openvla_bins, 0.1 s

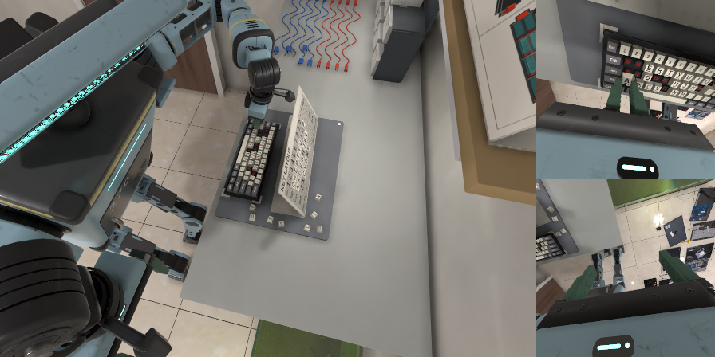R -182 192 394, 2 47 88, -24 86 -46, 110. L -34 -183 896, -11 44 89, -23 86 -46, 14. Base. Camera 770, -1 -47 -88

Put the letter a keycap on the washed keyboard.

128 128 128 128 128 128 255 128 130 130 128 128 128 21 128 128 128
